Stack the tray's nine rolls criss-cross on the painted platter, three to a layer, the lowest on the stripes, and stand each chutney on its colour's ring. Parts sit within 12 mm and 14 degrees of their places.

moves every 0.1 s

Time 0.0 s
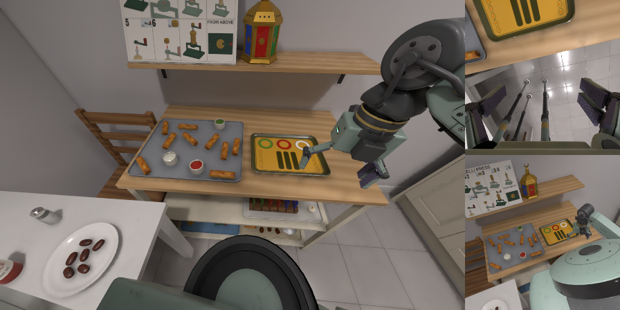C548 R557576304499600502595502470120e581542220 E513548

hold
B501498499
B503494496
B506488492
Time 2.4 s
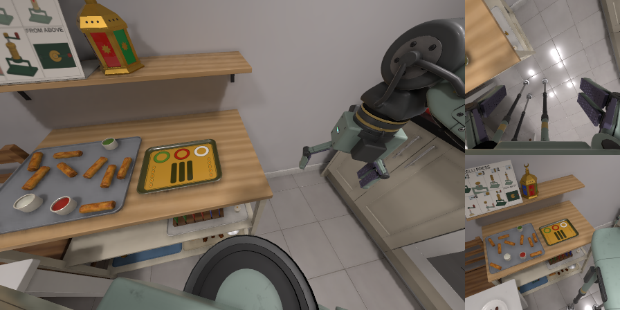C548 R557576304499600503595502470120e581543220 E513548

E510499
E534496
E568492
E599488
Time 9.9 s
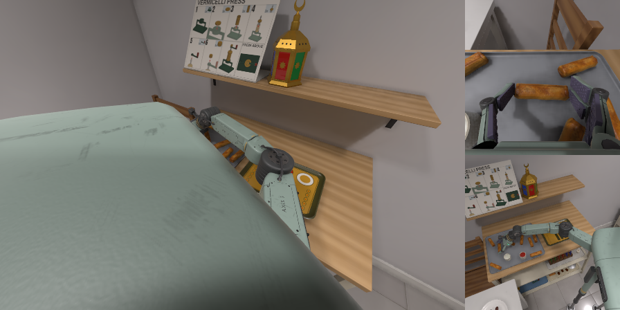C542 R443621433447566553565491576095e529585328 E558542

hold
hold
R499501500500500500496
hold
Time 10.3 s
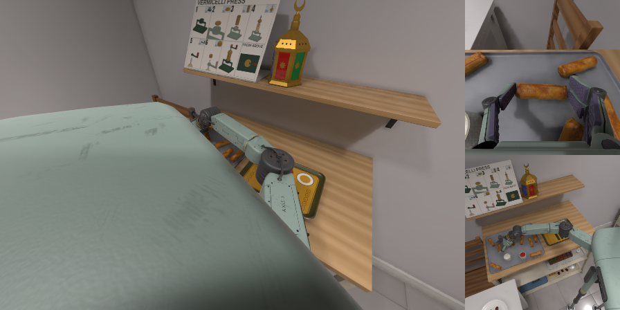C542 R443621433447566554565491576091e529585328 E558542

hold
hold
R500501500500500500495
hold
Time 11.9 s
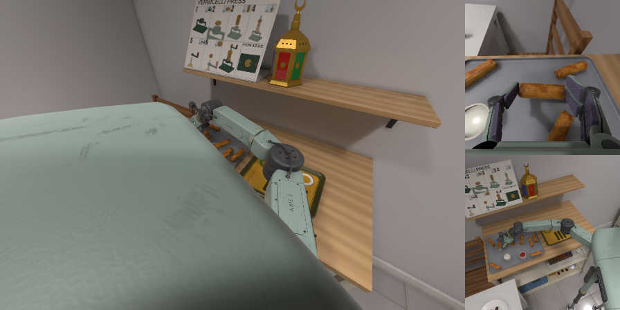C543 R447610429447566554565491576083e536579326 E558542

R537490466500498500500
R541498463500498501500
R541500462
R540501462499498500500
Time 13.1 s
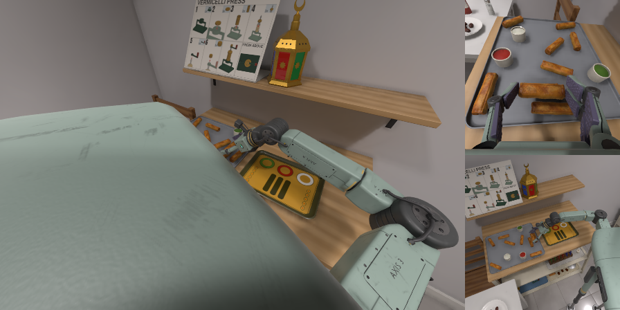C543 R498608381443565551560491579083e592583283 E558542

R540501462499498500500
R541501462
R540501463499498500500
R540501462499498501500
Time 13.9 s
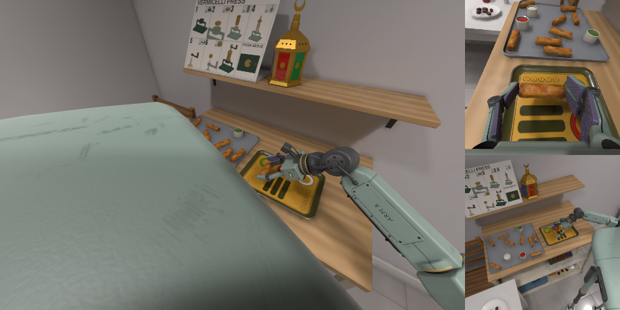C543 R533610348441565548557491582083e602596239 E558542

R515515486
R507510494
R502503498
hold
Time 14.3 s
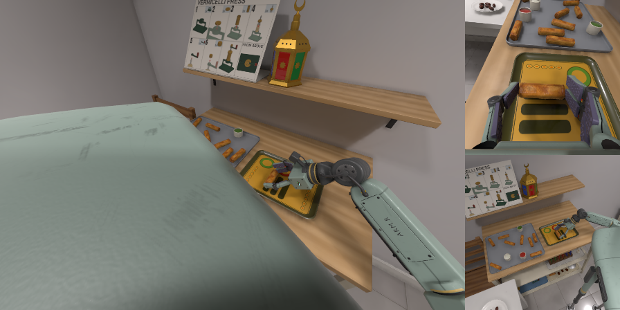C543 R537614345440565547556492583083e601600234 E558542

hold
R501507506500499499500
R501514510
R500515508
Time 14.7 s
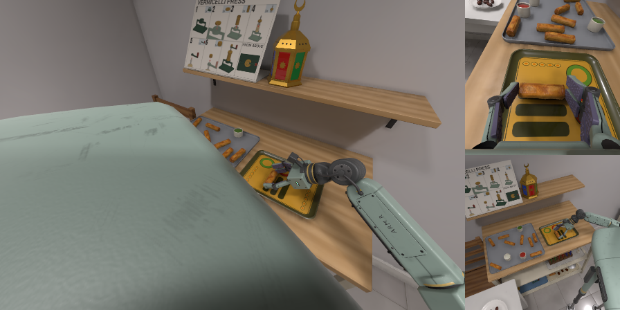C543 R537618347440566546555491583083e601601235 E558542

R499512504500500500522
R500507501
hold
hold
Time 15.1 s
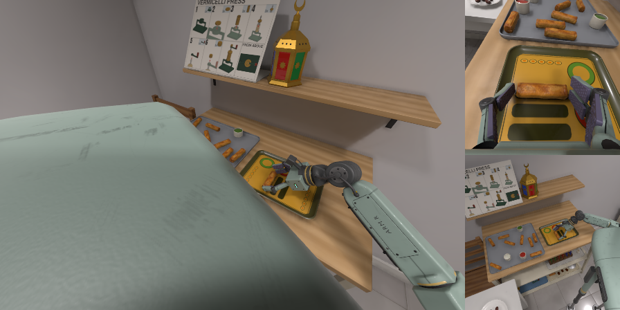C543 R537621348440565546555491583100e601603236 E558542

hold
hold
hold
hold
R501493500
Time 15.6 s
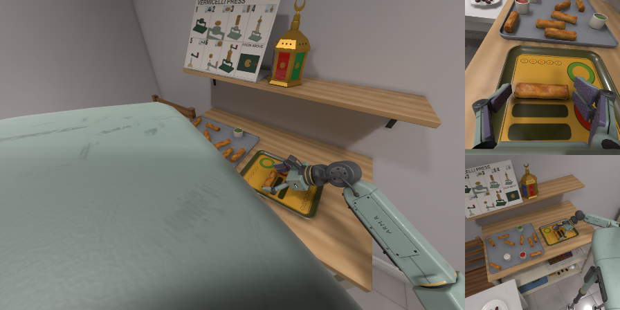C543 R537620348440566546555491583105e601602236 E558542

R500484501
R494477507
R487474516500501499509
R479480526499502499500
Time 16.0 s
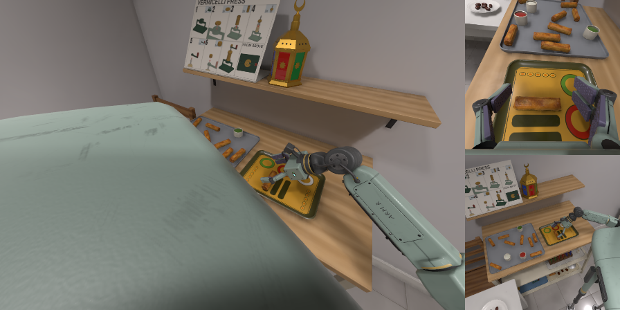C543 R533610353442566547556491582106e602596242 E558542

R472490533499503499500
R469496537500503499500
R469499536500503499500
R470502536500503500500
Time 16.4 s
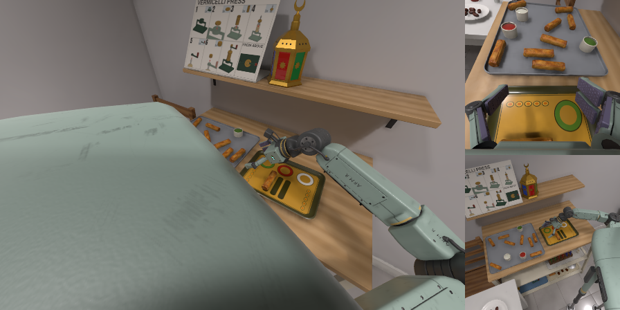C543 R520608368444568548559491580114e601587261 E558542

R470505536500503499500
R471509534500503499500
R474512531500503500500
R480512524500502500500
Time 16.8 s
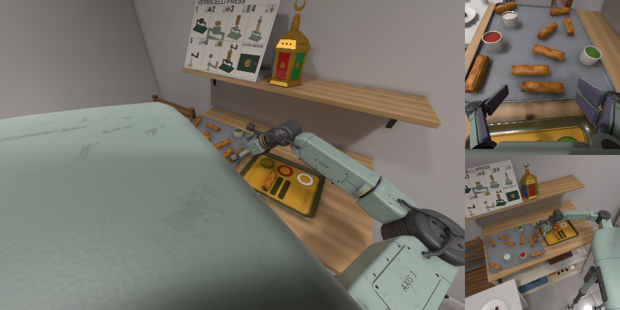C543 R508612383447569549562492578114e594584279 E558542

R488510515
R494506507
R499503502
hold
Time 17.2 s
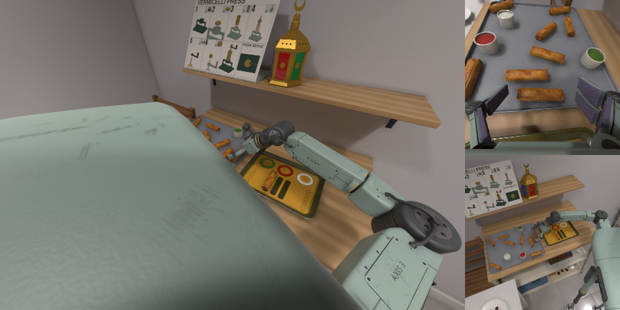C543 R505614386447569550562492578114e592584284 E558542

R500501500500501500500
hold
R500500500
R500501500
R500506500
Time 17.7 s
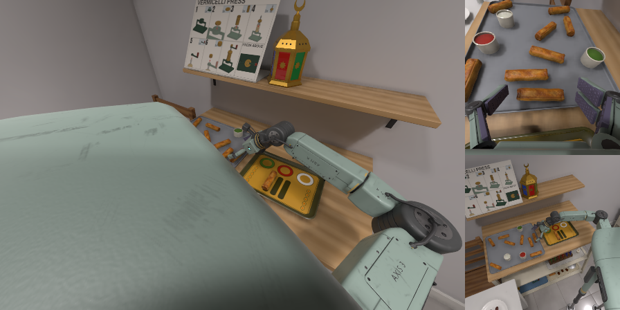C543 R505615386447569550563491577114e592584284 E558542

R499512500
R499514501
R499513501500500500481
R499509500
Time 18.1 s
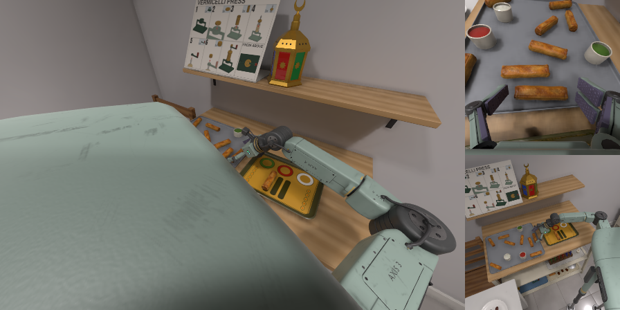C543 R505620386447569550563492577114e591587284 E558542

R500505500
hold
hold
R500500500500500500494
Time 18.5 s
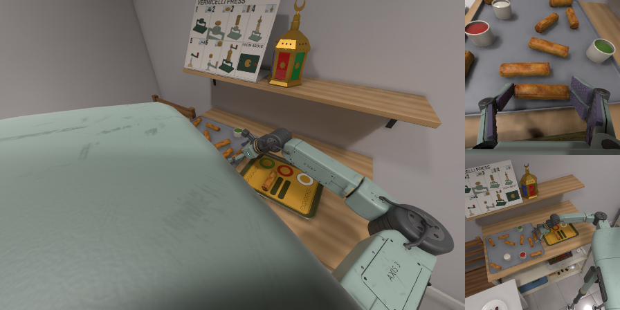C543 R505621386447569550563492577097e591588284 E558542

hold
R500500500500500500493
hold
R500501500500500500493
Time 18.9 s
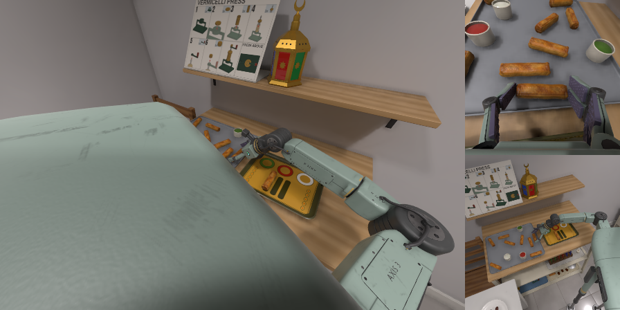C543 R505621386447569550563491577090e591588284 E558542

hold
R499501500500500500494
hold
hold
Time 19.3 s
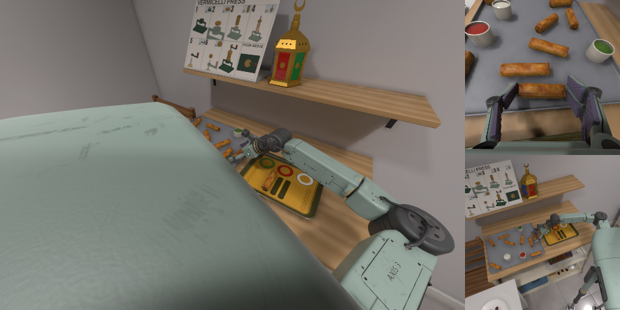C542 R505621386447569550563491577085e592588284 E558542

hold
R500492500
R501482498
R509471490500499500500
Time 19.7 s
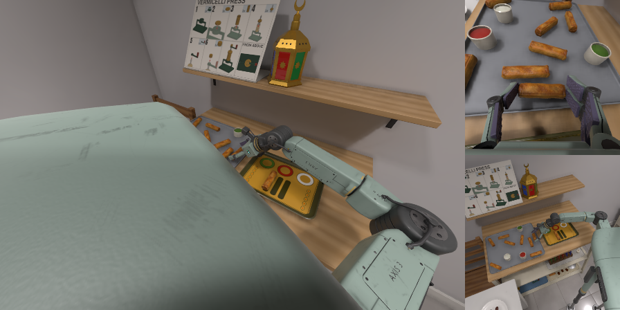C543 R505618385447569550563492577084e592586283 E558542

R519468480
R528477470500498500500
R534491463500497500500
R537498460500497500500e517515451
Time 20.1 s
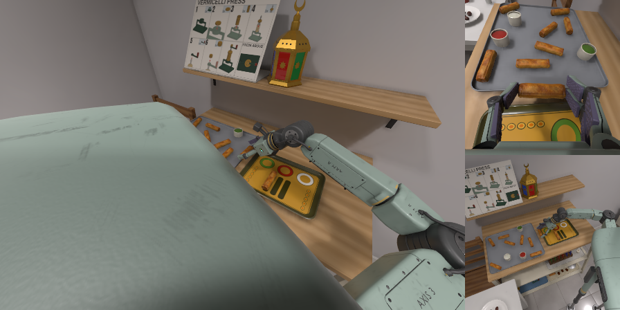C543 R516608373446569549561491579084e598583269 E558542

R537501459500497500500
R537502459499497500500
R537503459499497501500
R537505460500497500500
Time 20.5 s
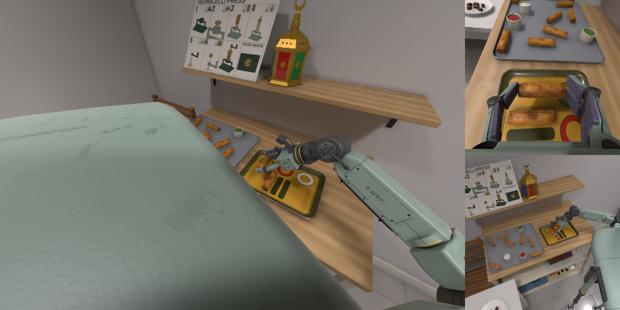C543 R533608355444568547558491581084e603590247 E558542

R533508464500497500500
R525513473499497500500
R514516484
R506511493
